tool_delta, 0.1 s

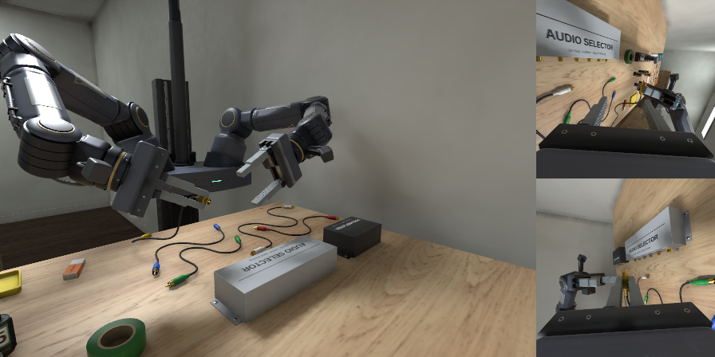R -119 115 453, 87 41 28, -33 89 -30, 11. L -34 110 529, -65 49 -58, -36 -87 -33, 65. Camera 1061, 0 17 98, 100 0 0

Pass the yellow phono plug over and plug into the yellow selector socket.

R500511511481500493490 L511492489512500500502
